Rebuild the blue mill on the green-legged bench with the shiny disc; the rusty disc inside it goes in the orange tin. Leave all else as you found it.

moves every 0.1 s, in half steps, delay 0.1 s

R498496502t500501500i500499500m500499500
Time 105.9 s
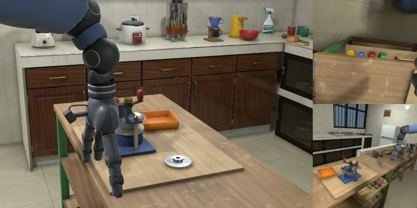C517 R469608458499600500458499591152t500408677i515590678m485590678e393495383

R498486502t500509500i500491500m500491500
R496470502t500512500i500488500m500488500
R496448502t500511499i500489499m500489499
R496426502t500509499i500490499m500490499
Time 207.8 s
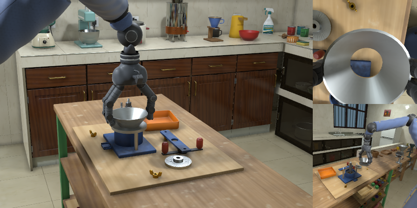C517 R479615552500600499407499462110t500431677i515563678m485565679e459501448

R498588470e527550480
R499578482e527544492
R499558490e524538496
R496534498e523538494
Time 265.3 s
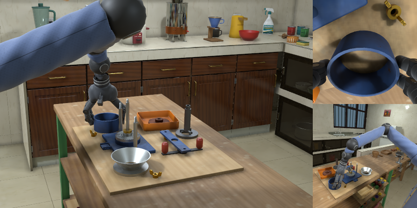C517 R450642634503594533400500509098t500436677i515556678m485557678e477524506

R498496500
R498488500t500519500e496492496
R498474502
R498452502
R498432498
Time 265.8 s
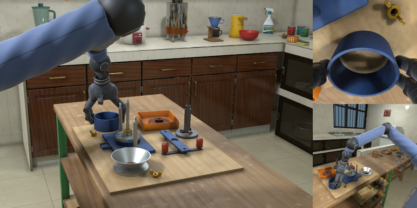C517 R451639634503594533400500509097t500436676i515556678m485557678e476522506

R503412490e484458467
R505400484e479450460
R512400477e479454454
R514410473e481462453
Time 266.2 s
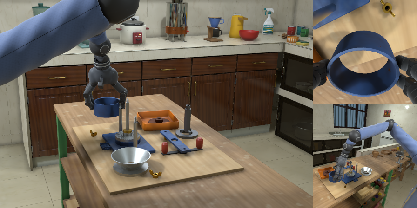C517 R452619631503594533400500509097t500436676i515556678m485557678e470510496

R509446483e490480469
R504478494e499496488
Re502502498
hold
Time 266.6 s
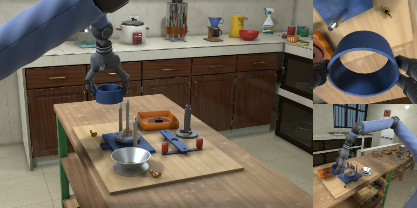C517 R454609628503594533400500509097t500436676i515556678m485557678e469507492

hold
hold
hold
R498484500
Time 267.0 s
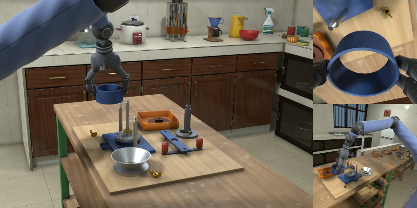C517 R454609628503594533400500509097t500436676i515556678m485557678e469507492

R500470496
R508450478
R519440461500498500500e488480447
R530442440e489484427
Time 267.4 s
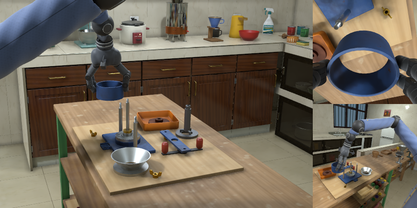C517 R456602624503594533400500509097t500436676i515556678m485557678e466503485

R539452427e492494417
R546466419e496504414
R546476417e496508416
R544488421e496512419
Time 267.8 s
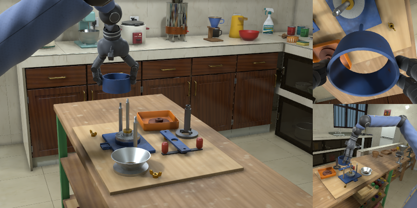C517 R466593607502594534400500508097t500436676i515556678m485557678e465503466

R537500430e497518432
R526516450e503522454
R514534475e510522479
R505558492e518530495
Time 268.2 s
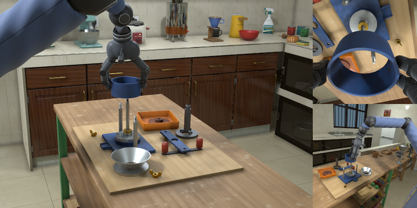C517 R474595594502594534400499508097t500436676i515556678m485557678e465507455

R498576500e526540504
R496588502e528546506
R496586500e528548506
R496570500e522540504
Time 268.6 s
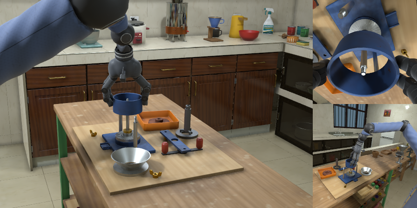C517 R474613593502594533400499508097t500436676i515556678m485557678e471516457

R496546500e516528503
R496522500e508516501
hold
R498498502
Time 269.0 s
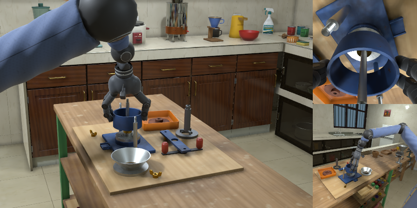C517 R474623593502594533400499508097t500436676i515556678m485557678e472519457

hold
hold
hold
hold
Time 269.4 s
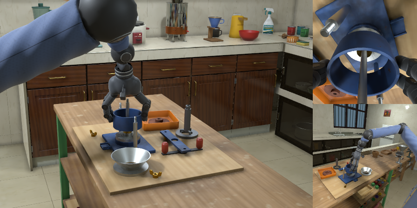C517 R474623593502594533400500508097t500436676i515556678m485557678e473519457

hold
hold
R496494502
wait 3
R498510500
R498524500
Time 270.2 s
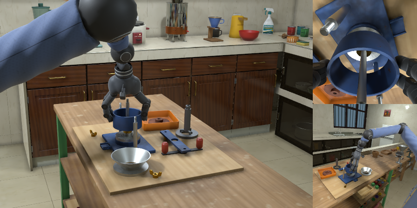C517 R474623593502594533400500508097t500436676i515556678m485557678e473519457

R498532500
R496534500
R496530500
R496524500
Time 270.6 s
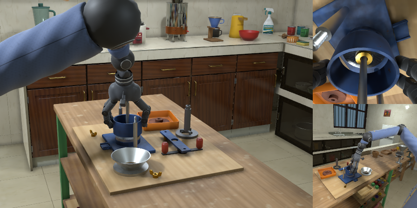C517 R474630593502594533400499508097t500436676i515556678m485557678e475523458

R496518500
R498514502e504506504
R498512502
R498512500
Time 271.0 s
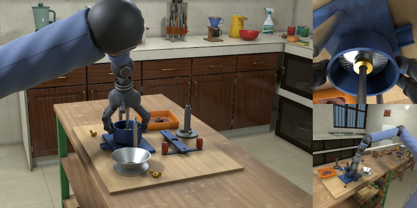C517 R474635593502594533400500508097t500436676i515556678m485557678e476525459

R496512500
R498508502
hold
hold
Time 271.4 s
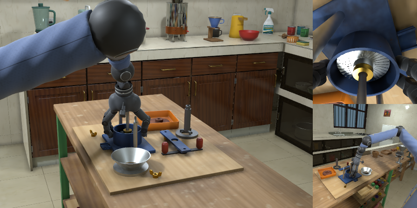C517 R474638593502594533400500508097t500436676i515556678m485557678e477527460

R496498502498500500500t500514501i500489500m500489500
Rt500505500i500496500m500496500
Rt500499500i500501500m500501500
R498494500t500498500i500502500m500502500
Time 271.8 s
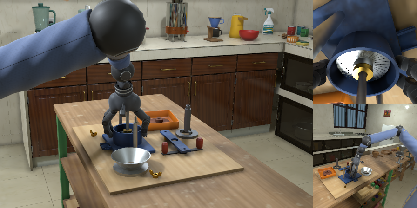C517 R474638593502595533400500508099t500435676i515556678m485557678e477526460

R498476500t500497500i500503500m500503500
R498454502t500496500i500504500m500504500
R498430502498498500500t500491500i500513500m500513500e482466493
R500412502496494500500t500493500i500513500e476452498
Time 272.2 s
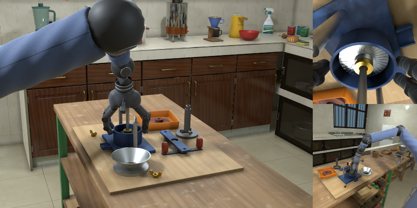C517 R474632593502595533400500508107t500431676i515560678m485561678e474522459

R506400506492490497500t500496500e473444512
R515400511488488495500e472440528
R529406520488486497500e473440542
R544414527488484497500e474446554
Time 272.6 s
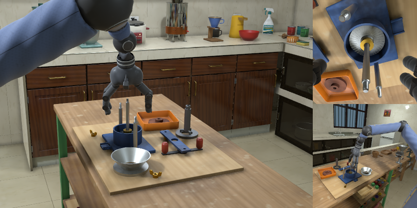C517 R476613594502596528400502501123t500426677i515571678m485571678e469511462

R560426530486484495500e477452567
R570438535486486495500e480458581
R575454541488486497500e484468591
R581468544488486497500e485478601
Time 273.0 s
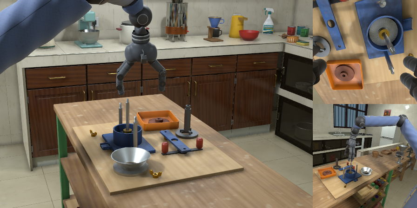C517 R491595602500598518401503487123t500426677i515572678m485572678e463498481

R585484544488486495500e488488609
R589494546488486495500e488496617
R589504544488486495500
R589514544488484495500
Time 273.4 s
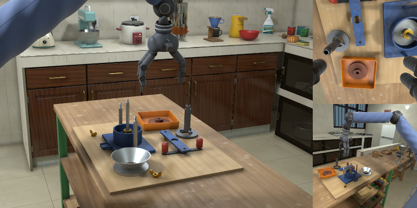C517 R510593612499600510403501476123t500426677i515572678m485572678e460497506

R583524542488486495500
R575532539488486497500
R554534528490488497500
R531532516492492495500
